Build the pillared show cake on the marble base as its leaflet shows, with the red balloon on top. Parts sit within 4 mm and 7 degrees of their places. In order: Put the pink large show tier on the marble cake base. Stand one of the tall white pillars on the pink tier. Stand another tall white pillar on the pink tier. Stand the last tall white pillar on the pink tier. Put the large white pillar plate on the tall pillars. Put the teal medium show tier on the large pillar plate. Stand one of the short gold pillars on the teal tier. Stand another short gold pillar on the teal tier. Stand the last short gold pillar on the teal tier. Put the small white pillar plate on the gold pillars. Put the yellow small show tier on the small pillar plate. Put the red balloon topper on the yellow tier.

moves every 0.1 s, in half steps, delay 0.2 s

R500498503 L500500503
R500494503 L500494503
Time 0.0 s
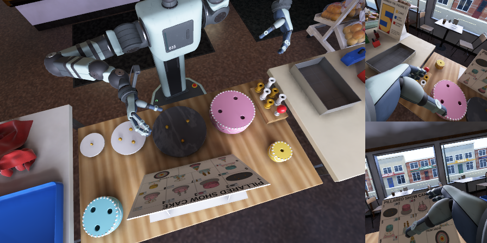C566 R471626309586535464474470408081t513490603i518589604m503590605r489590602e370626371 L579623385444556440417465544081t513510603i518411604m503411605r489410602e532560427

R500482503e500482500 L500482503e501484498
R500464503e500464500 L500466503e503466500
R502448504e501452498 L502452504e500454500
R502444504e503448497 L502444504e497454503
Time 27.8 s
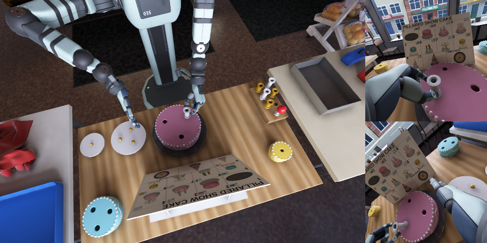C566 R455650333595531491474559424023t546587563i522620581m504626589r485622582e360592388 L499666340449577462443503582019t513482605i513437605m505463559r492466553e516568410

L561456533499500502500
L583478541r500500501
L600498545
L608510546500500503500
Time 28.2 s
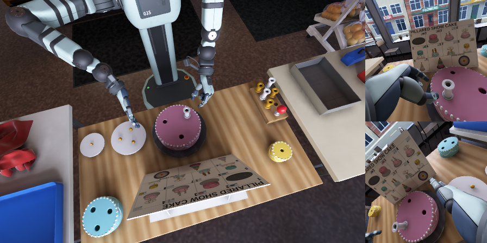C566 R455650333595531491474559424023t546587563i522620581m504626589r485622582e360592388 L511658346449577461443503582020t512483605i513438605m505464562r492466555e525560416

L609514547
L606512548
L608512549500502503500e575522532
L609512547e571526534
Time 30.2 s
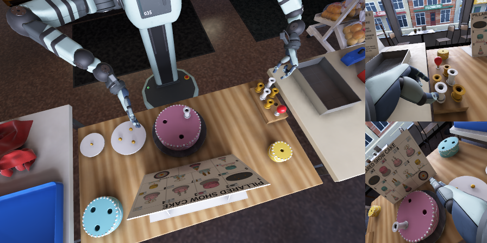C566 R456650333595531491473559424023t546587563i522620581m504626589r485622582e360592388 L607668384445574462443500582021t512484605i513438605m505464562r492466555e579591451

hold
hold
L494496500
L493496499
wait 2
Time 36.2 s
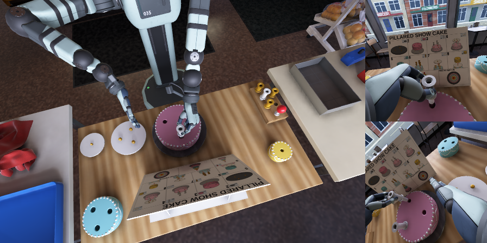C566 R455650333595531491474559424023t546587563i522620581m504626589r485622582e360592388 L490655311445574462443500582007t512473604i513444605m506462554r492464548e511576405

L496516505497500500500
L492536506496500499500e505530488
L494550508e513542485
L499548504e513544485
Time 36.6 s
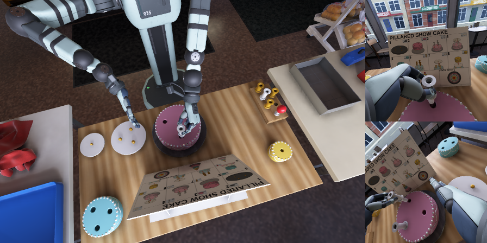C566 R455650333595531491474559424023t546587563i522620581m504626589r485622582e360592388 L489657311445574461443501582007t512473604i513444605m506462554r492464548e512579404

L503544503
L502534501
L500518503
hold
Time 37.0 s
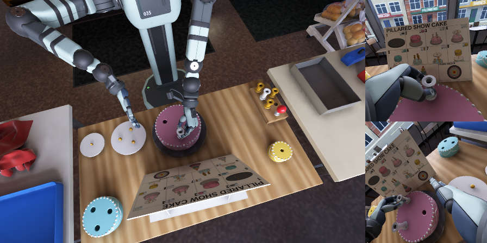C566 R456650333595531491474559424023t546587563i522620581m504626589r485622582e360592388 L489666311445574461443502582007t512473604i513444605m506462554r492464548e513584402

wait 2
Lt501495499i501505499
Lt500498500i500502500
Lt500501500i500499500
hold
Lt500501500i500499500
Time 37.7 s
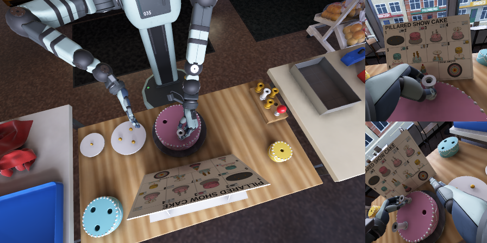C566 R455650333595531491474559424023t546587563i522620581m504626589r485622582e360592388 L489669311445574461443502582008t513474605i513444605m506462554r492464548e513586402

Lt500501500i500499500
Lt500502500i500498500
hold
Lt500504500m500501503r500501502
Lm500500505r500501504
L503498505t500503500m500501506r500501505
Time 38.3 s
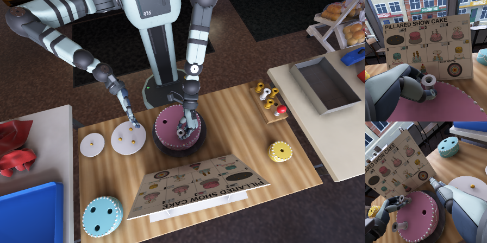C566 R455650333595531491474559424023t546587563i522620581m504626589r485622582e360592388 L488669311445574461443502582012t513476605i513441605m506462554r492464548e513586402

L512496510t500505500i500497500m500500505r500501504
L524490515r500501503
L529470519
L530452523r500500501
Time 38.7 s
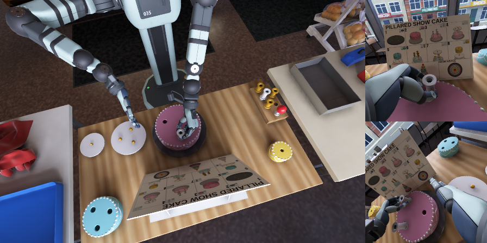C566 R455650333595531491474559424023t546587563i522620581m504626589r485622582e360592388 L490668312445574461443502582018t513481605i513439605m506463561r492466554e515585402

L547450534500496500500
L568464547500494500500
L586484554500488500500
L596502560500484500500
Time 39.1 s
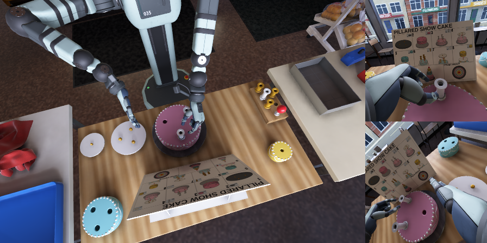C566 R455650333595531491474559424023t546587563i522620581m504626589r485622582e360592388 L497661316446574460442502582020t513483605i513438605m506463562r492466555e519577405

L599510562502482501500
L599510562502482501500
L599510562500482500500
L601512564500480500500
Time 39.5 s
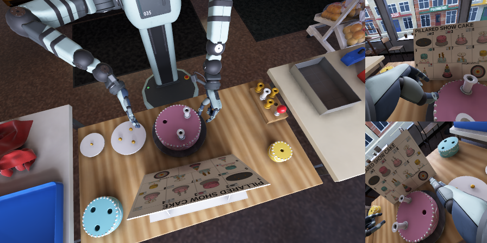C566 R456650333595531491474559424023t546587563i522620581m504626589r485622582e360592388 L516660328450574455434502575020t513483605i513438605m506463562r492466555e529570411

L602512562502480501500
L598510561502482501500e545498524
L599510562500482500500
L599510562500480500500
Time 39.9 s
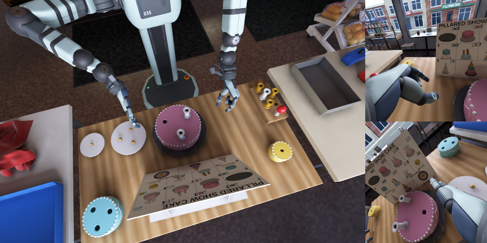C566 R455650333595531491474559424023t546587563i522620581m504626589r485622582e360592388 L537663340457574448424501565020t513483605i513438605m506463562r492466555e540568417

L600512561500480500500
L600510561502482501500
L598510561502482501500
L598510561500480500500
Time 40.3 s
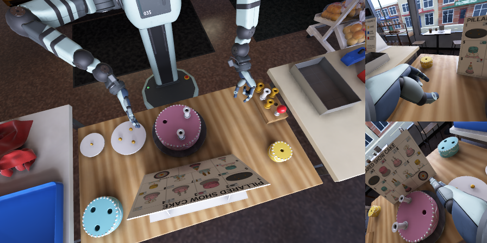C566 R456650333595531491474559424023t546587563i522620581m504626589r485622582e360592388 L561665353465574442415501552020t513483605i513438605m506463562r492466555e553568425

L598510561500480500500
L595510558500482500500
L583508551500484500500
L563506540500488500500
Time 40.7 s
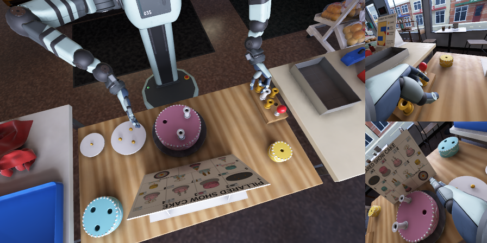C566 R456650333595531491474559424023t546587563i522620581m504626589r485622582e360592388 L582667365473574439408500540020t513483605i513438605m506463562r492466555e562571434

L535502524
L511500509501498498500
hold
hold
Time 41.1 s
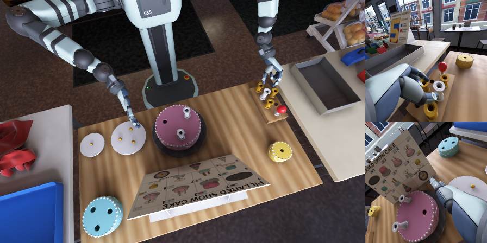C566 R456650333595531491473559424023t546587563i522620581m504626589r485622582e360592388 L594669372477574437406500534020t513483605i513438605m506463562r492466555e565572437

hold
hold
L499498502
L497498500
hold
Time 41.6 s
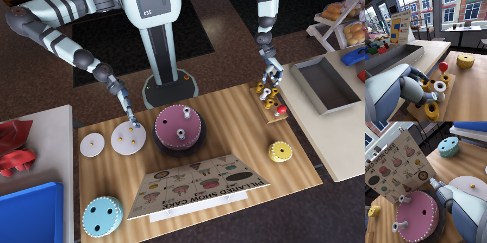C566 R456650333595531491473559424023t546587563i522620581m504626589r485622582e360592388 L594669372478575437406500534020t513483605i513438605m506463562r492466555e565572437

hold
hold
L497516487499498502500
L495532475
L493542471
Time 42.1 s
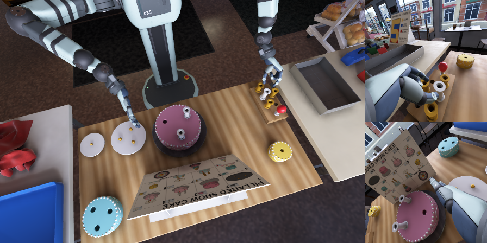C566 R456650333595531491473559424023t546587563i522620581m504626589r485622582e360592388 L593669371478575437406500534020t513483605i513438605m506463562r492466555e565573436

L493538474t500497500i500501500
L493526484t500494500i500504500
L495510493t500494500
L497502500t500495500i500504500
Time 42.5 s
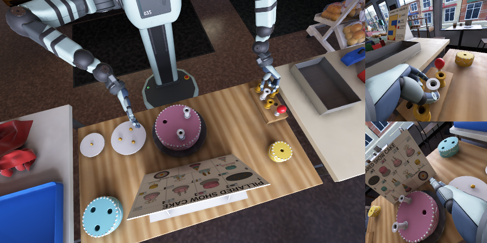C566 R456650333595531491473559424023t546587563i522620581m504626589r485622582e361592388 L592677365477574437406499533019t513482605i513439605m506463562r492466555e565580430

Lt500495500i500504500
Lt500496500i500504500
Lt500495500i500504500
Lt500498499i500502499
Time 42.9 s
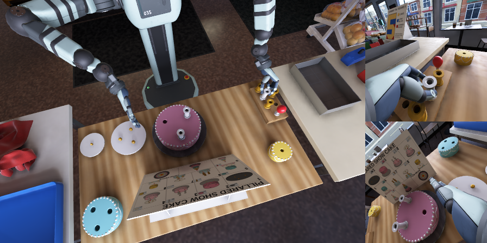C566 R456650333595531491473559424023t546587563i522620581m504626589r485622582e360592388 L592678365477574437406499533010t513476605i513443605m506463562r492466555e565581430

Lt500493498i501507498m500500499r500500499
Lt501489496i502511497m500500497r500500497
Lt501487496i502512497
L500494503t501488496i501511497m500500497r500500498
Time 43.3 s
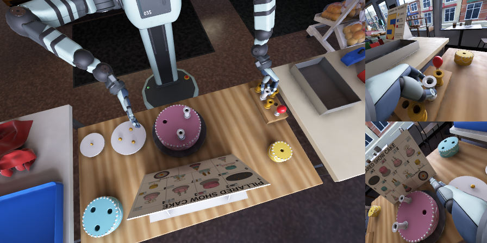C566 R456650333595531491473559424023t546587563i522620581m504626589r485622582e360592388 L592678365477574437406499533008t513474605i513445605m506463561r492466555e565581430

L499470502t501490497i501510497m500500497r500500498
L496444499t501492498i501509498r500500498
L478430492498502499500i501508498m500500497r500500498
L457430482500504500500t501493498r500500498
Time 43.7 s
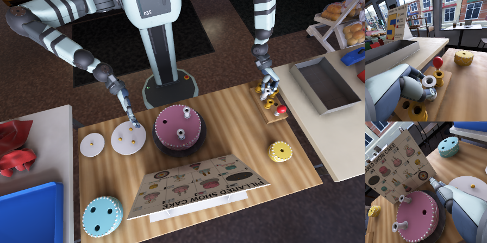C566 R456650333595531491473559424023t546587563i522620581m504626589r485622582e360592388 L592676365478574437406499533007t513473604i513445605m506463558r492466552e565579431

L429448469500512500500m500500498r500500498
L408468457500518500500i501507498m500499498r500499498
L399482452500522500500
L396482449500522500500t501493498r500499499e451486464
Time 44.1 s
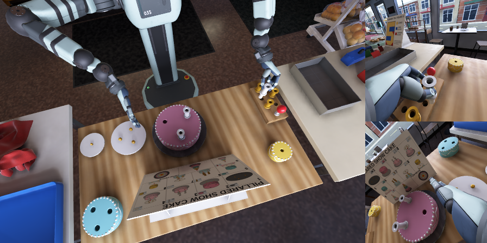C566 R456649333595531491474559424023t546587563i522620581m504626589r485622582e360592388 L583663361475574437407500537007t513474604i513445605m506463555r492466549e559568432

L395482454500522500500r500499499e449488465
L395480454500522500500
L396478452499522502500
L396480452499522502500
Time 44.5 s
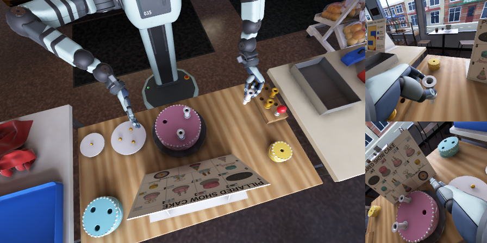C566 R456650333595531491473559424023t546587563i522620581m504626589r485622582e360592388 L559659350465574443415500552008t513474604i513445605m506462553r492465547e547564425

L399482452500522500500
L398482451500522500500
L398482454500522500500
L400480455500522500500
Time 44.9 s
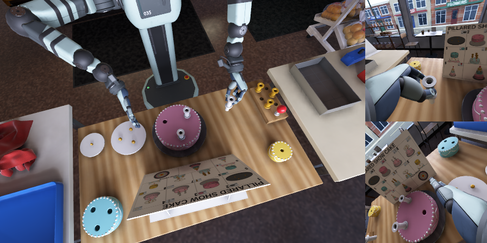C566 R456650333595531491473559424023t546587563i522620581m504626589r485622582e360592388 L536655339456574449424500565008t513474604i513445605m506462553r492464547e537563419

L398480454499522502500
L397482455499522502500m500501501r500500501
L396486462500522500500
L389490470498522499500
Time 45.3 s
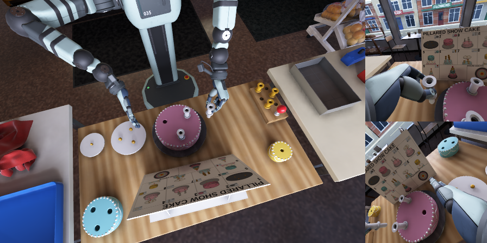C566 R455650333595531491474559424023t546587563i522620581m504626589r485622582e360592388 L514652330448574457436499577008t513474604i513445605m506462553r492464547e527564415

L389498486498522499500
L386504499499522502500
L390512512499522502500
L403516523500520500500
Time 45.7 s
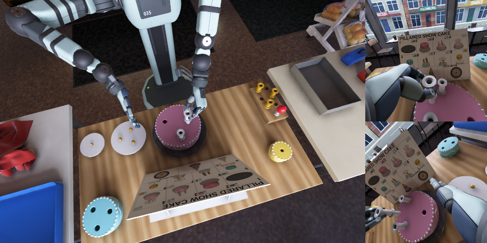C566 R455650333595531491474559424023t546587563i522620581m504626589r485622582e360592388 L491651325443574466449500586007t513474604i513445605m506463554r492464548e517566411

L429514522500516500500
L455508517500510500500e496514492
L481504510
hold
